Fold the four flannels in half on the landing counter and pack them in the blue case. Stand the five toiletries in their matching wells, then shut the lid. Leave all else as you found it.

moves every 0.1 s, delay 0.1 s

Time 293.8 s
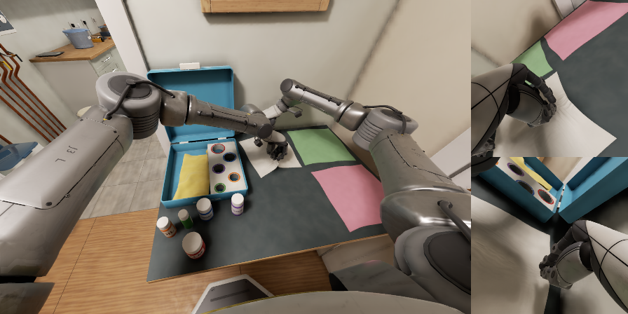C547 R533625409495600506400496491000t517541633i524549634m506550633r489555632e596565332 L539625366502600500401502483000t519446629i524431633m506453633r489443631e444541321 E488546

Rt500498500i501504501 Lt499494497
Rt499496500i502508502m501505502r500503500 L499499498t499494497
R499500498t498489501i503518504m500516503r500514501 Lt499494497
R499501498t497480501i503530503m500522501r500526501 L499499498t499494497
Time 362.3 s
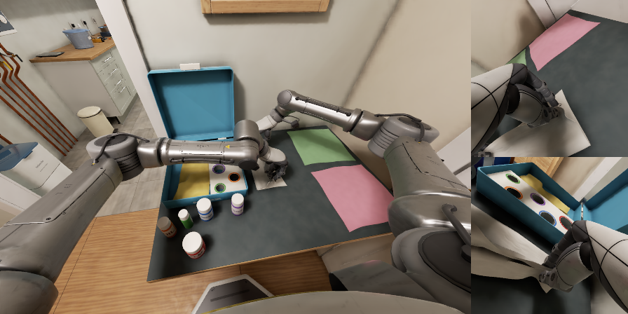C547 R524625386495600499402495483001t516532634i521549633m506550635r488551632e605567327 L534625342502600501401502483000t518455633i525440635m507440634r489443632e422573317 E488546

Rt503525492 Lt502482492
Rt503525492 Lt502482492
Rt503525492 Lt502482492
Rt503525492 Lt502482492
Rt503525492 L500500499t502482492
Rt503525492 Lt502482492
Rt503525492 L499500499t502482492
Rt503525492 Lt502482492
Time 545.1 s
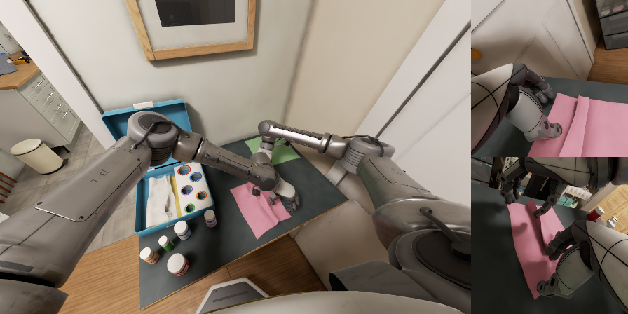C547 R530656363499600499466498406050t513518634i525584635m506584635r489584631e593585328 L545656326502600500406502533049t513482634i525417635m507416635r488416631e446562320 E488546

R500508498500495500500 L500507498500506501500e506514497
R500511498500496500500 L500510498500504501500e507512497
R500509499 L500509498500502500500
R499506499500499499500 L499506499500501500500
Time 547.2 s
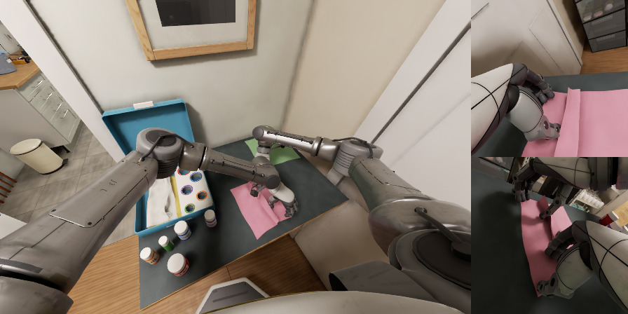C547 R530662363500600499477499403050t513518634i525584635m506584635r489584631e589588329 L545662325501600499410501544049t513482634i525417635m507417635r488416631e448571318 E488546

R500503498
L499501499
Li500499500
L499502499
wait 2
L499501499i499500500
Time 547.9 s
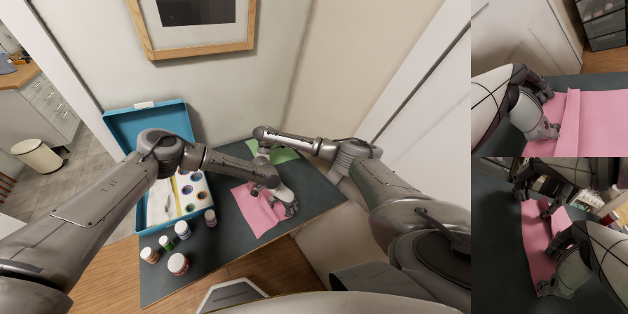C547 R530663363500600500477500403050t513518634i525584635m506583635r489584631e589588329 L545662325501600500410501544049t513482634i525416635m507416635r488416631e449571319 E488546

Lt500500499
Rm501501500
Ri500499500 Lm499499500
hold
Lt500500501
hold
L499501499500500500500i501499501m500499501
Rm500500501 L499502499500500499500
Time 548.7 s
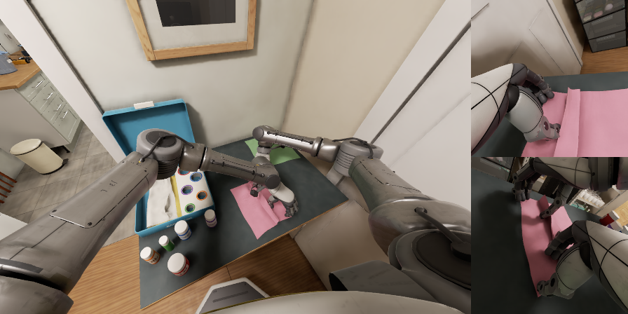C547 R530663363500600500477500403050t513518634i525584635m507584635r489584631e589588329 L545662325501600499410501544049t513482634i524416635m506416635r488416631e449571318 E488546

Rm499500501
Rt500501500 Lm501499500
R499503499
L499501499
hold
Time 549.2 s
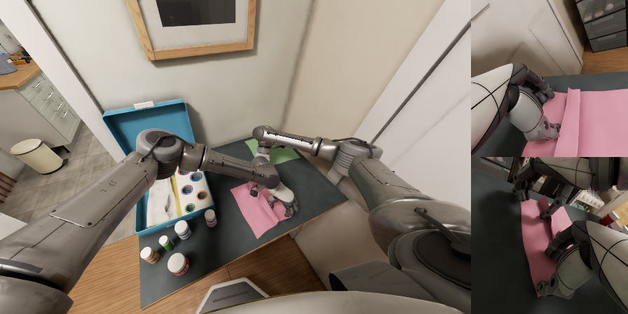C547 R530663363500600499477499403049t513518634i525583635m507584635r489584631e589588329 L545662325502600499410502544049t513482634i525417636m507416635r488416631e448571319 E488546

Ri500501500 Li500499499
hold
Lm500501500
hold
Rm500501500 Lt500501500i500501500
Rt500502500i500498500m500498500r500498500 Lt500498500i500502500m500502500r500502500
Rt501505500i500495500m500495500r500495500 Lt501495500i500505500m500505500r500505500
Rr500495500 Lr500505500
Ri500495500m500498500r500495500 Li500504500m500505500r500505500
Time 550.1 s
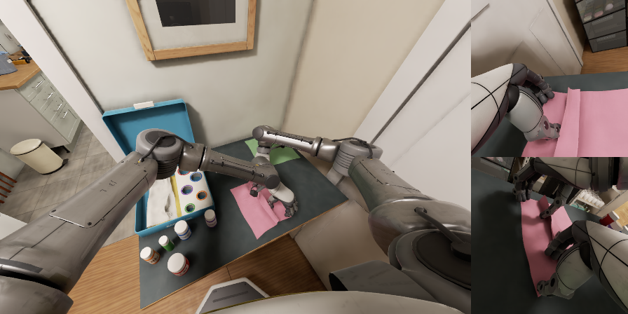C547 R530662363500600499477499403049t513518634i525582635m507584635r489582631e589588329 L545662325502600499410502544047t513482634i525418635m507418635r488418632e448571319 E488546

Rt500501500i500495500m500499500r500495500 Lt501495500i500504500m500505500r500505500
Ri500495500r500495500 L500502499t501494500m500505500r500505500
Ri500495500r500495500 Li500504501m500505500r500505500
Ri500495500r500495500 Lt501493500i500504501m500506500r500505500
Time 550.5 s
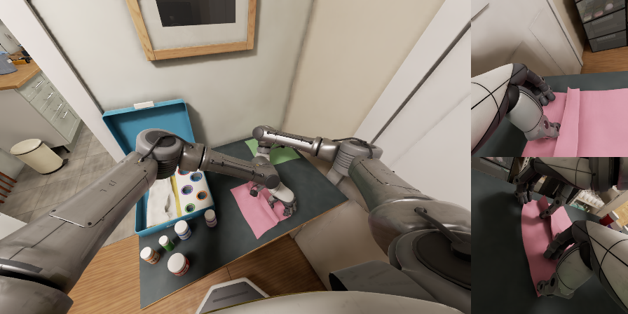C547 R530662363500600499477499403045t513518634i525575635m507584636r489575631e589588329 L545662325502600499410502544041t513481635i525423635m507424636r488425631e448571319 E488546

Ri500495500r500495500 Lt501492500i500505500m500506500r500505500
Ri500495500r500495500 Lt501492499i500507499m500506499r500505500
Rt500501500i500494500r500494500 L499502499t502491499i500508499m500506499r500505500
Rt500503500i500498500r500501500 Li500506500m500506500r500506500
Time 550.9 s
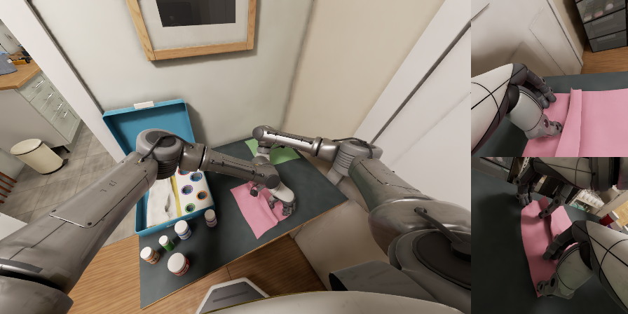C547 R530662363500600499477499403044t513517634i525572636m507583636r489569632e589588329 L545662326502600500410502544033t514479635i525428636m507431636r488432632e448571319 E488546

Rt501512499i499493498m500497499 Lt501491499i500505500r500506500
Rt502520496i499489496m499494498 Li500506500m500505500r500506500
Rt502526494i498485495m499493498 Lt501492500i500506500m500506500r500506500
Rt502523495m500494499r500499500 Lt501493500i500507500m500506500r500506500
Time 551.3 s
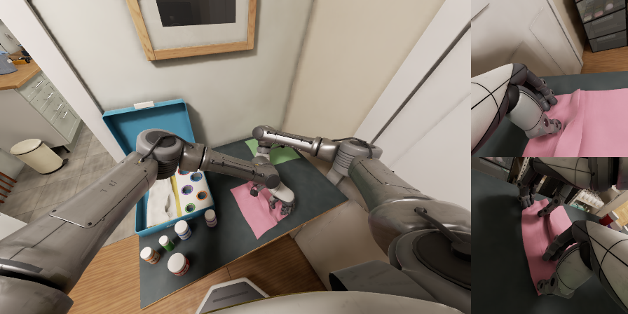C547 R530662363500600499477499403035t514521634i524565634m507579635r489569632e589588329 L545662325502600499410502544022t515474634i525434636m507437636r488439632e448571318 E488546

Rt501515497i499495499m500496500r500497500 Lt501494500i499501499m499506500r500506500
R500500498500500500500t499507499i500496500m500496500r500496500 L497502499500500500500t501493500m499507499r500506500
Rt499504499i500496500m500495500r500496500 Lt501492500m500507499
Rt499505499i500494499m500494500r500496500 Lt501491499m500502499
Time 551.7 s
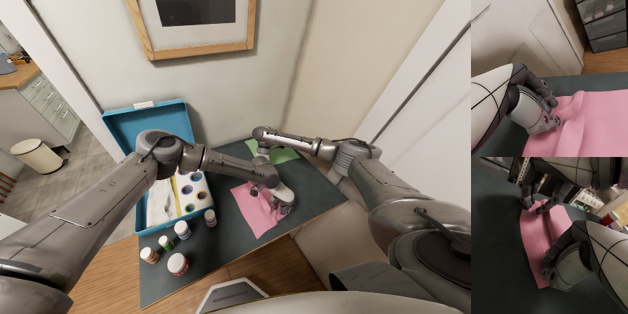C547 R530663363499600499477499403005t518543630i523556632m506574634r489567632e589588329 L545662325503600499410503544012t515468635i525437635m506442636r488447632e448572318 E488546

Rt498490504i501506503m500503502
Rt498493505i501503503r500495500 Lt501489497i500504499m500503499r500499500
Rt499496503i501501502r500494500 Lt502481494i499508498m500506498
R500500498500500500500t500499502i501499502r500494500 L500499499500500500500t503475491i499511496m499508497
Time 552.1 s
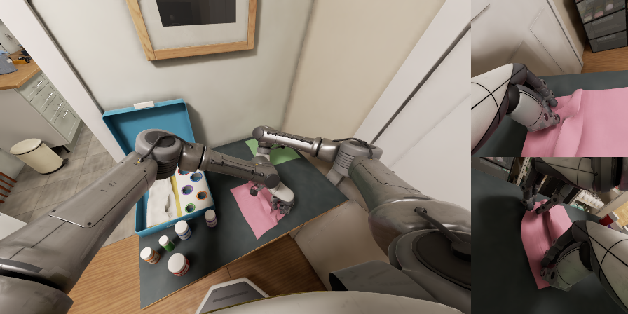C547 R530663363499600499477499403008t517540633i524556634m506573634r489562632e589588329 L545662326502600499410502544007t516464635i524438635m507445635r488449632e448571318 E488546

Rt500501501i501497501r500494500 Lt502478492
Rt500502501i500496500r500494500 Lt502480492i499507497m499507497
R500501499t500503501r500495499 Lt502480492
Rt501504500i500497499 Lt502480492
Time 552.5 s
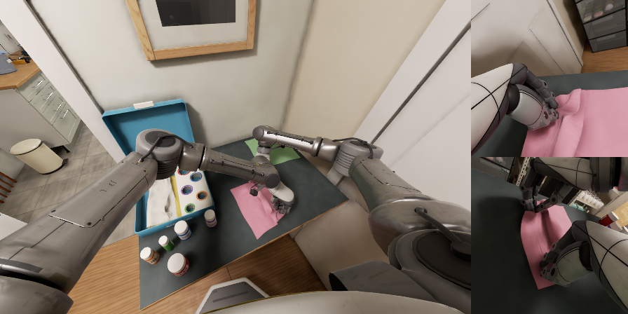C547 R530662363499600499477499403007t517541634i525554636m506576635r489554632e589588329 L545662326502600499410502544000t517458634i524442634m506447636r488448632e448571318 E488546

Rt501505500 Lt502480492i499508497r500501500
Rt501506500 Lt502480492
Rt501507499 Lt502480492
Rt501510496i498493497m500497499r500506500 Lt502480492
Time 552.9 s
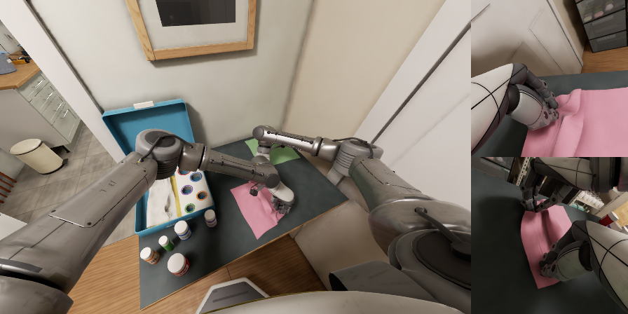C547 R530662363499600499477499403005t517543636i526554636m506576635r489551631e589588329 L545662326502600499410502544000t517458634i525442634m506447636r488448632e448571318 E488546

Rt502519493i496489496m500494499r500505500 Lt502480492
Rt503525489i495486494m500492498 Lt502480492
Rt503525490 Lt502480492
Rt503523490 Lt502480492
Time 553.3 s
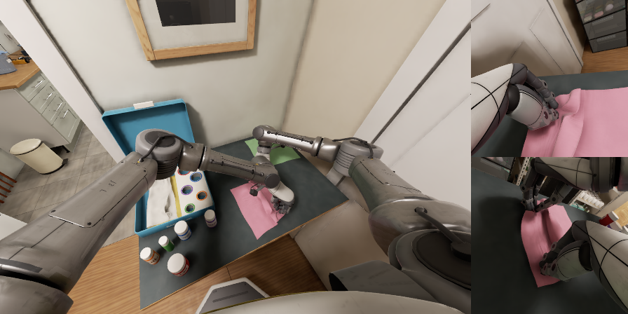C547 R530662363499600499477499403000t518546635i525554636m506570634r489556631e589588329 L545662326502600499410502544000t517458634i525442634m506447636r488449632e448571318 E488546

R499501497t502523491 Lt502480492
Rt503523490 Lt502480492
R499500497t503523490 L499498498t502480492
R499498497t503523490 L499496498t502480492
R500494498t502522490 L499493499t502480492m500508496
R500490499t502522490 L499490499t502480492
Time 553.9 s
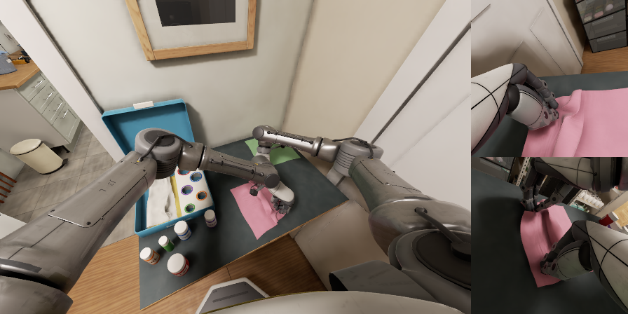C547 R530662362499600499477499403000t518547635i524555636m506568633r489556631e589588329 L544661325502600499410502544000t517458634i525442634m506447636r488449632e448571318 E488546

R499487499t502522491 L499487498t502480492
R499486498t502522491 L500486498t502480492
R499486499t502521491i498486494 L500487498t502480492
R500488499t502521490i498488494 L499489498t502480492
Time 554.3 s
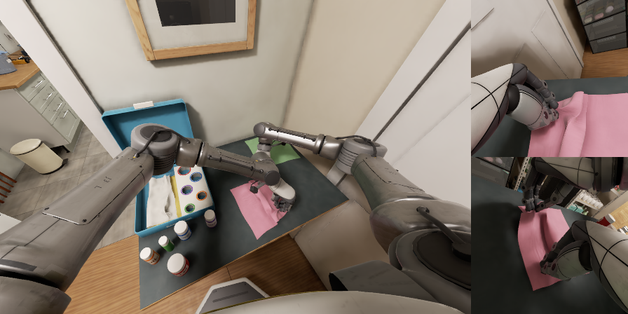C547 R530657362499600499477499403000t518547635i524555636m506568633r489556631e591586329 L545657325502600499410502544000t517458634i525442634m507447636r488449632e447568319 E488546

R499492498t502521491 L499492499t502480492
R499496498t501511495i497491496m500502500 L499496499t502480492
Rt500501499i499495498m500505501 Lt502480492
Rt500499500i499496499m500505502 Lt502480492
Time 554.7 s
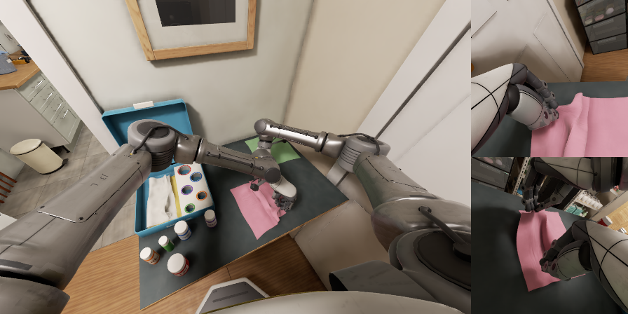C547 R530654362499600499477499403000t519550633i526557636m506568633r489556631e591584329 L544653325502600499410502544000t517458634i525442634m507447636r488449632e446566319 E488546

Rt500500499 Lt502480492
R499498499t500499500i499500500m500502501r500503501 L499497499t501484494i499505498m500504497r500497500
R499496499t498486501i501513501m500507500r500512502 L499495499t499501498i500492501m500489500r500487501
R499494499t496473500i501526501m500512500r500524501 L499494498t496520501i500477502m500475501r500467502
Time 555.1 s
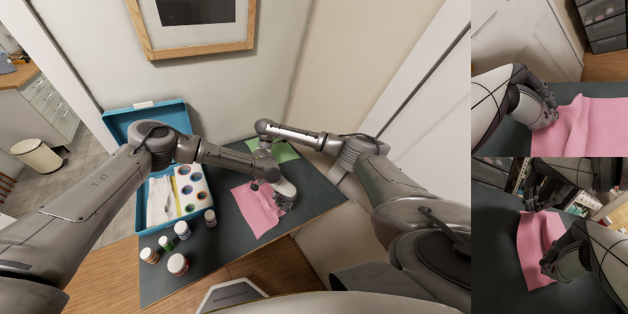C547 R530654362499600499477499403003t518546634i526556636m506573635r489557631e591584329 L544653325502600499410502544000t517458634i525442634m507447636r488448632e446565319 E488546

R500493499t495471500i501528500m500512500r500525499 L500493498t495528501i500473501m499473500r500469499e500496500
R500494499t497481499i499518499 Li500481500e502497500
Rr500508499 L499497498m500489499
Ri499502499 L499499498
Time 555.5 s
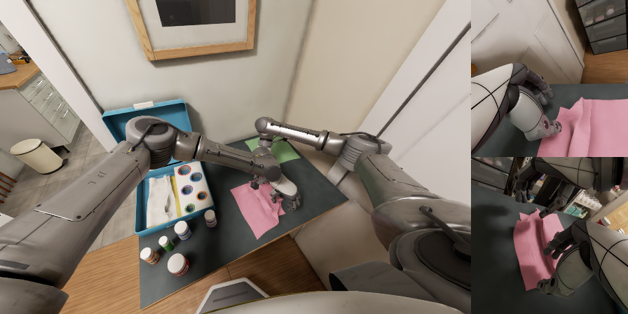C547 R530652363499600499477499403053t513517634i527585637m506586635r489584631e592583329 L545651326502600499410502544048t513481634i525415635m506419636r488415632e446563320 E488546

Rt500500501i499500499
Rt500501500 Lt500501500
R498498498500501500500t500501500 L498498498500499500500
R496497497500503500500 L497498496500497500500
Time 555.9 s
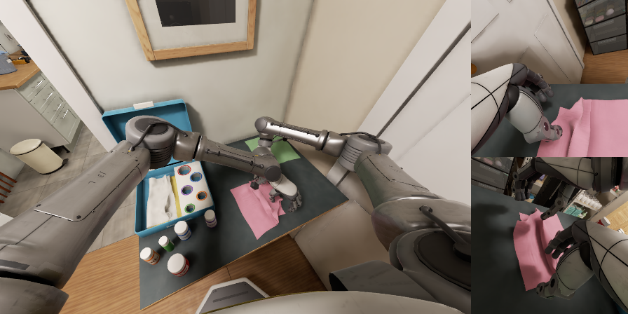C547 R530652363499600499477499403056t513515634i525587635m506587635r489587631e592583329 L545651325502600499410502544055t513485634i525413635m507414635r488413631e446563320 E488546

R494497495500506500500 L495498494500493500500
R491496494500510500500 L493497492501490500500
R489496493500512500500 L492497491501488500500
R487496491500514500500 L490497490501486500500e502471502
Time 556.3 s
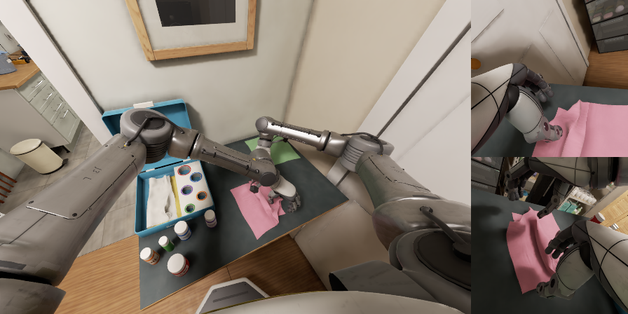C547 R528651361499600499468499405055t513515634i525587635m506587635r489587631e593583329 L543651324502600500406502535055t513485634i525413635m507413635r488413631e444557320 E488546

R486496491500515500500e506501497 L488498487500485500500e486493501
R485497492500515500500 L488498484499485500500e467527500
R484498492500515500500 L488499485499485499500e461545496
R484498491500516500500 L488500487500485499500
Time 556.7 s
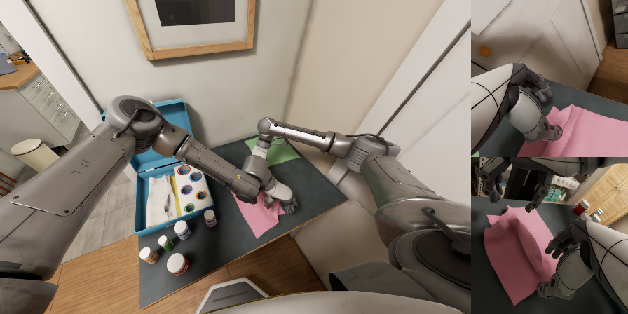C547 R522649358500600499448499415055t513515634i525587635m506587635r489587631e596583327 L538649319501600500401501514055t513485634i525413635m507413635r488413631e437555321 E488546

R485499490500516500500 L488500488500485500500
R484501489500515501500 L488501488500485500500
R482501489501515501500 L486502488500486500500
R481503489501515500500 L485504487500487500500
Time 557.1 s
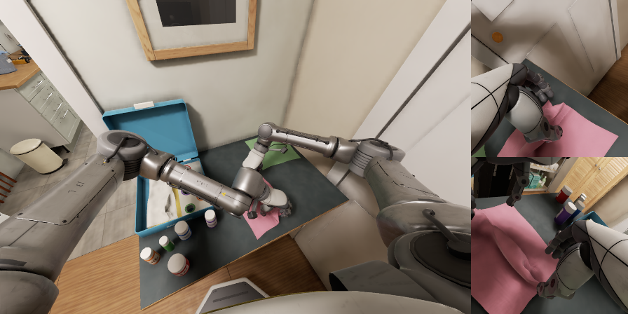C547 R515650355500600499429499430055t513515634i525587635m506587635r489587631e599586325 L534650314501600500400501491055t513485634i525413635m507413635r488413631e423574317 E488546

R482504490500515500500 L485505488500487500500
R484506490500515501500 L487506489500487500500
R488507492500514501500 L490508492500488500500
R492509494500510500500 L494510494501491500500
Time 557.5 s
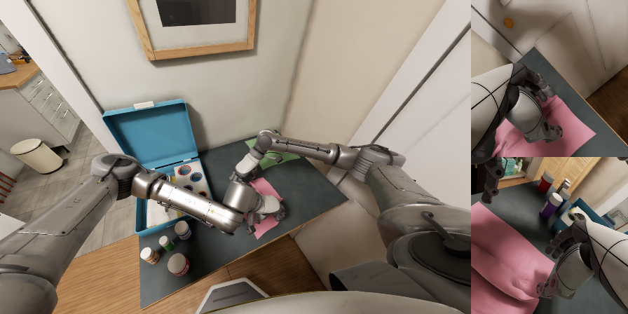C547 R508652351500600499415499448055t513515634i525587635m506587635r489587631e601589322 L528652310502600500404502470055t513485634i525413635m507413635r488413631e416587311 E488546

R495512496501507500500 L497512495501494500500
R497515497501504501500 L498515497500497501500
R498515497 L498515498500498501500
R499511498500501500500 L499511498500499500500
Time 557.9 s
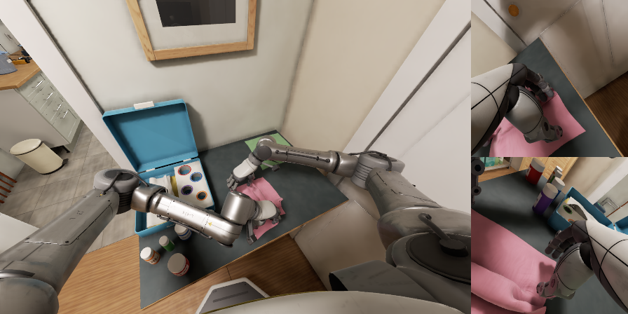C547 R505658349499600499409499459055t513515634i525587635m506587635r489587631e601593320 L526658308501600501408501461055t513485634i525413635m507413635r488413631e414596307 E488546

R499506499 L499506499
R499502499 L499502499
L499500499
hold
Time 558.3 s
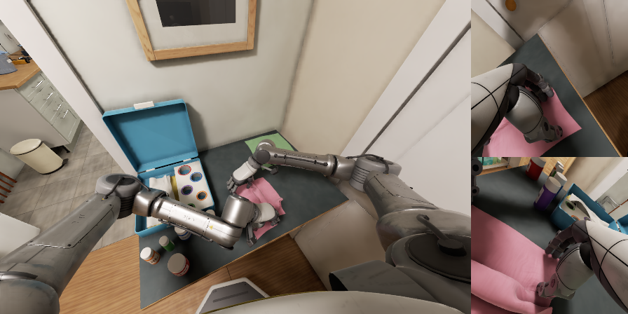C547 R505661349499600499409499459055t513515634i525587635m506587635r489587631e600595319 L526661308501600501408501460055t513485634i525413635m507413635r488413631e414599305 E488546

hold
R500500499 L498500500
R501501499 L497501501
L497501500e498497502
hold
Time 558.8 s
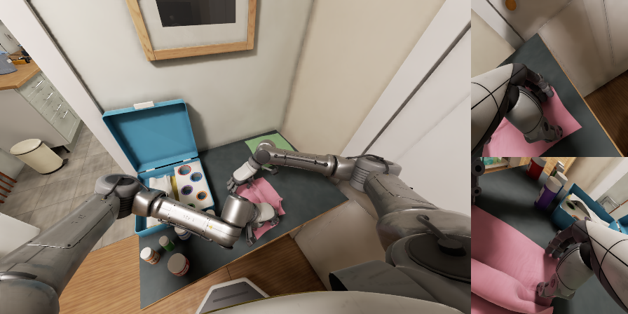C547 R505662349499600499409499459055t513515634i525587635m506587635r489587631e601595319 L525662308501600501408501460055t513485634i525413635m507413635r488413631e414599305 E488546

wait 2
R499499499
hold
R499501499 L499501499
R499503499 L499503499
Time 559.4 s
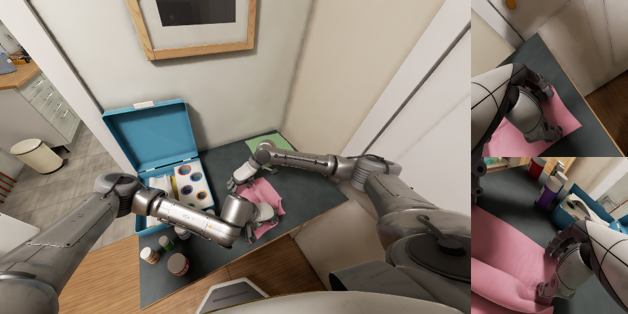C547 R505661349499600499409499459055t513515634i525587635m506587635r489587631e601595319 L525662309501600501408501460055t513485634i525413635m507413635r488413631e414598305 E488546

R499503499 L500504499
R499503499 L500504499
R500503499
R500503499
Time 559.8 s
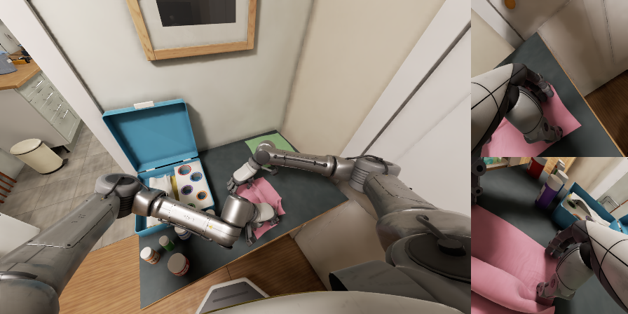C547 R505663350499600499409499459056t513515634i525587635m506587635r489587631e600596319 L525662309501600501408501460056t513486634i525413635m507414635r488413631e414598305 E488546

L499504499t500499500
R500504499 Lt500498500
R500503499
Lt500498501
Lm500499501
Rm501500500 Li500500501
Rm501500500 Lt500498500
Rm501500501
Lt500497500i500499500
Lm500498500
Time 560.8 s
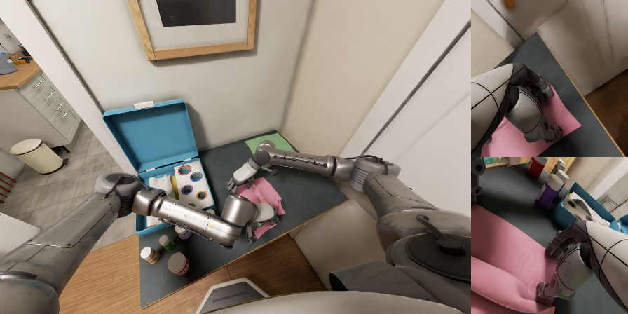C547 R505663350499600500409499459055t513515634i525586635m507587635r489587631e600596319 L525662309501600501408501460056t513486634i525414636m506414636r488413631e414598306 E488546

Rt500502500i500498500m500498500r500498500 Li500503500m500502500r500502500
Rt501505500i500495500m500495500r500495500 Lt501495500i500505500m500505500r500505500
hold
Ri500495500r500495500 Li500506500m500506500r500505500
Rt500501500i500495500m499500500r500495500 Lt500499500m500506500r500505500
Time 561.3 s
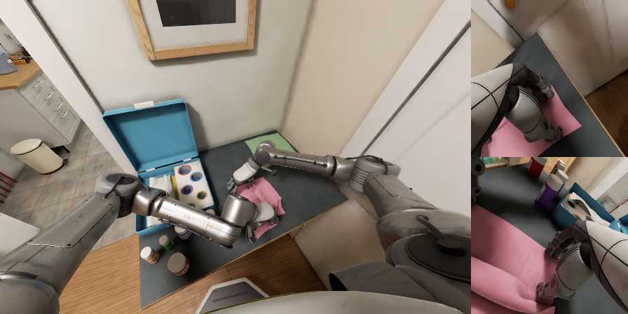C547 R505663350499600500409499459054t513515634i525583635m507586635r489583631e600596319 L525662309501600501408501460054t513486634i525415636m506416636r488417631e414598306 E488546

Ri500495500r500495500 Li500506500m500506500r500505500
Ri500495500r500495500 Li500507499m500506499r500505500
Rt500501500r500495500 Li500507499m500507499r500504500
Rt500502500i500499500m501500500r500501500 Li500507499m500501499r500504500
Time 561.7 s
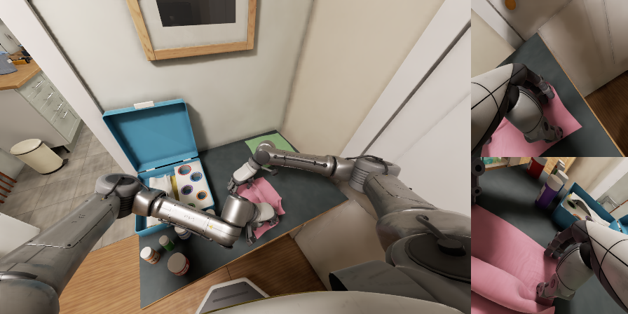C547 R505662350499600500409499459053t513515634i525581636m506586635r489576631e600596319 L525662309501600501408502460052t512487634i525417636m506420636r488423631e414599305 E488546

Rt501519497i499490498m501495499 Lt500499500i500506500r500504500
Rt503535492i498481495m500490498 Lr500504500
Rt505544486i498474493m500487497r500500501 Lt501490499i500505499m500503500r500499500
Rt503532488i498478494m500487498r500496500 Lt502473495i499514496m500508498r500499500
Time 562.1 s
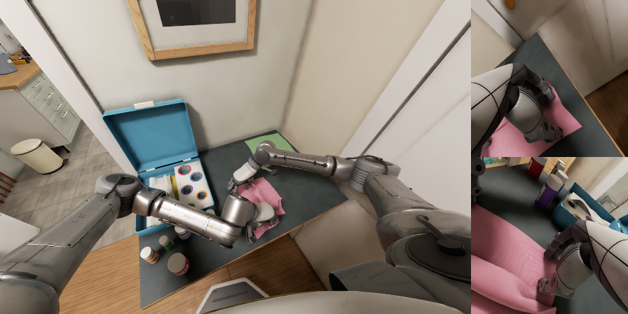C547 R505663350499600499409499459030t516531632i524573634m507581634r489577631e600596319 L525662309501600501408501460049t512486634i525421636m506421635r489429631e414598306 E488546

Rt500516494i499487497m500486498r500492500 Lt504458488i498523493m500512496
Rt496478509i501510504m500504502r500498500 Lt504459486i498525493m500512497r500502500
Rt496481509i502507504m500505503r500497500 Lt502473489i498516495m500511498r500506500
Rt497488507i501503503r500495500 Lt500485494i499513496m499510499r500507500
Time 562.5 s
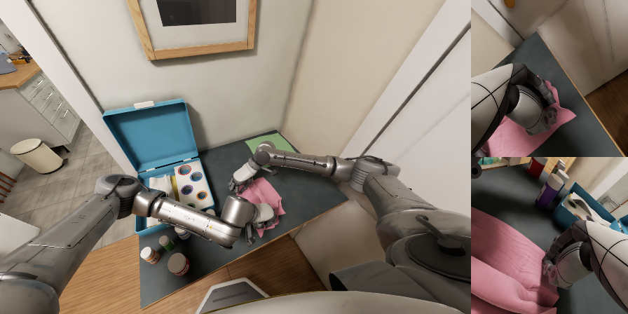C547 R505663349499600499409499459000t519549628i523561633m507570633r489572632e600596319 L525663309501600501408501460001t519453627i524438631m507432632r489428631e414599305 E488546

Rt500498503 Lt500483493i498514496m499509499r500507500
Rt500501501i501498501r500494500 Lt501481492i498516495m500509498r500506500
R499500499t500503500i501496500r500494500 L499500499t501479490i498518493m500510497r500506500
Rt501504500i500495500r500494500 L499500500t502477489i499519492m500510496r500506500
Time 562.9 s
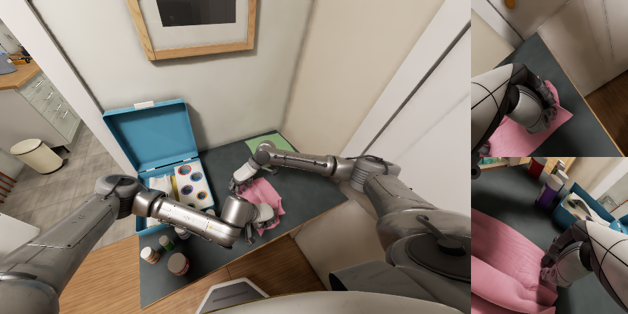C547 R505662350499600500409499459013t517540634i524562635m507575635r489566632e601596319 L525663309501600501408502460000t518453628i523439633m506439633r489437631e414599305 E488546

Ri500495500r500494500 Lt502476489i498521492m499510497
Rt500499500i500495500r500494500 Lt502476488m499511496r500503500
Ri500494500r500494500 Lt502474487m499513495r500504500
Ri500494499r500494500 Lt503472486i491516493m500514495r500504500
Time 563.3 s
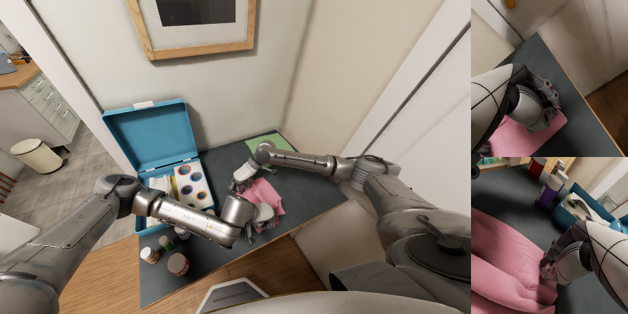C547 R505662350499600499409499459009t517541635i525557636m507575635r489558632e600596319 L525663309501600501408501460000t518454630i530445633m506440634r489443631e414599305 E488546

Rt501514496i498493497m500496499r500504499 Lt503472486
Rt503529488i496487493m500492497 Lt503471485i492519491m500514494r500503500
Rt506541478i495481489m499488496r500505500 Lt503471484i496524488m500513493
Rt505537479r500501500 Lt503471484r500502500
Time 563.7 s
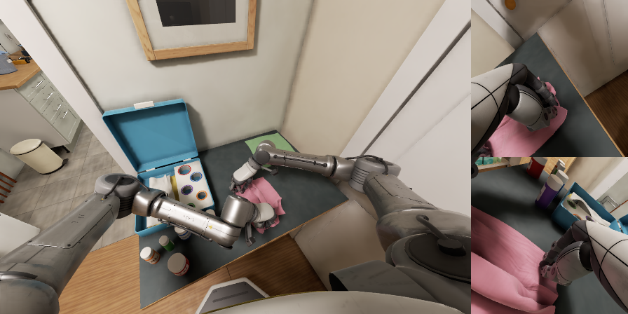C547 R505663350499600499409499459001t518545633i524553635m507571634r489558631e600596319 L525662309501600501408502460000t518453631i525441635m506443635r489447631e414599305 E488546

Rt504534480i495477488r500499500 Lt503471484i495525488m499513493
R499500499t504533481i494475488m500498500r500498500 Lt503470484
Rt499496502i500496499m501505504r500497500 Lt503470484
Rt499497503i499495499m501502504r500495500 Lt503470484i495525488m499513493
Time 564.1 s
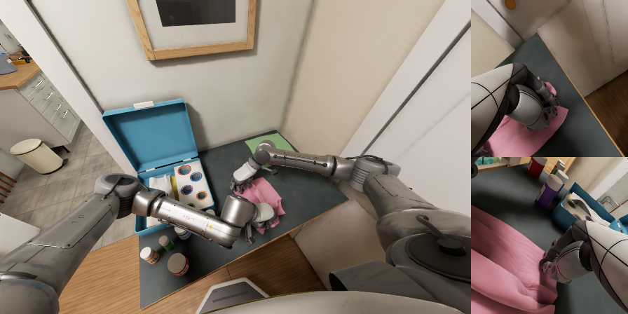C547 R505662350499600499409499459000t519550632i526556636m506562631r489559631e600596319 L525662309502600501408502460000t518453631i525441636m506443635r489449631e414599305 E488546

Rt500500502m500500503r500495500 Lt503470484i495526488
Rt501504501m500496501r500495500 Lt503470483m500514493
Rm500495500 Lt504469483
Rt501504499m500494499 Lt504469483m499514493
